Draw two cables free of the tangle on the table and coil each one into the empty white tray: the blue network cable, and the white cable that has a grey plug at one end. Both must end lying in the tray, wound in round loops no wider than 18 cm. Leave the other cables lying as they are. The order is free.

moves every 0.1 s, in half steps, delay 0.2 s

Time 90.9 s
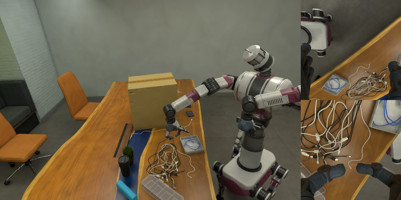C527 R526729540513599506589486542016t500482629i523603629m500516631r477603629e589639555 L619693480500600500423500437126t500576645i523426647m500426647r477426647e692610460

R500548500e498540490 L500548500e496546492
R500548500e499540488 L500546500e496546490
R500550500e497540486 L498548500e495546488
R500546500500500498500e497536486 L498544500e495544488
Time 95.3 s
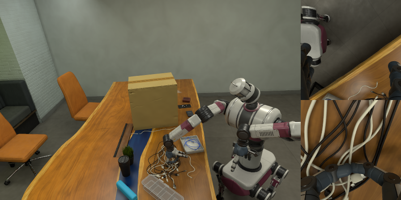C527 R524787539518598508590481538000t500493630i523603629m500505633r477603629e577682539 L619736479501600500422501437126t500576645i523426647m500426647r477426647e686654445

Rt500507495i500494505m500484489r500494505
R502502502t500508495i500494505m500484489r500494505
R502492502i500494505r500494505
R500476500i500494505r500494505
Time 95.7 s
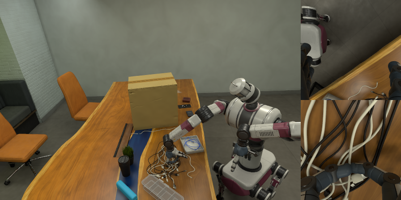C527 R524787539518598508590481538000t500493629i523598632m500504632r477599632e577682539 L619736479501600500422501437126t500576645i523426647m500426647r477426647e686654445

R500460500i500493505r500493505
R500456500i500493504r500493504
R498456500i500494504r500494504
R498462500i500493504r500493504
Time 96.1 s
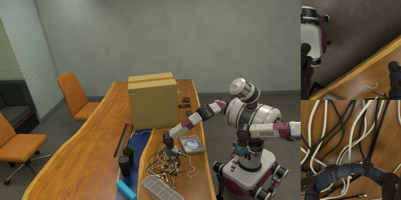C527 R524781540518598508590480538000t500493629i523592638m500504632r477592638e578679539 L619736479501600500422501437126t500576645i523426647m500426647r477426647e686654445

R500472500i500493504r500493504
R500484500i500495503r500495503
Ri500496502r500496502
Rr500497501
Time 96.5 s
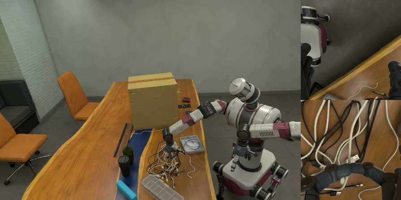C527 R524773539518598508590480538000t500493629i523583643m500504632r477584643e581675539 L619736479501600500422501437126t500576645i523426647m500426647r477426647e686654445

Rr500498501
Ri500498500r500498501
Ri500498500r500497501
Ri500498501r500498501
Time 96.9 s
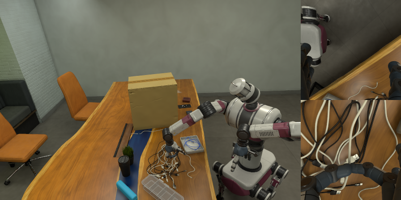C527 R524773539518598508590480538000t500493629i523581644m500504632r477580644e581674539 L618736479501600500422501437126t500576645i523426647m500426647r477426647e686654445

hold
Ri500499501
Rr500499500
hold
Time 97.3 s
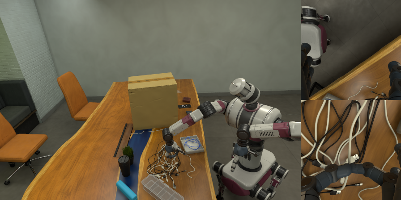C527 R523773539518598508590480538000t500493629i523579645m500504632r477578645e581674539 L618736479501600500422501437126t500576645i523426647m500426647r477426647e686654445

hold
hold
hold
hold
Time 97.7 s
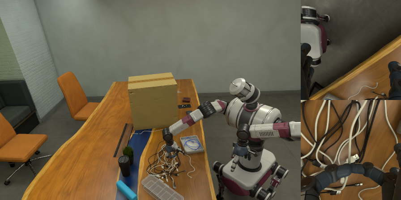C527 R523773539518598508590480538000t500493629i523578645m500504632r477577645e581674539 L618736479501600500422501437126t500576645i523426647m500426647r477426647e686654445

R500486500
R500470500500500502500
R502450500498500504500e509458516
R504438500498500504500e511448523
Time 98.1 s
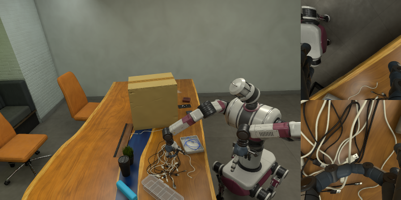C527 R523772539518598508590480538000t500493629i523578645m500504632r477577645e581674539 L618736479501600500422501437126t500576645i523426647m500426647r477426647e686654445

R500432500498500504500
R500432500498500504500
R500432500498500504500e521460515
R500432500498500504500e517454527
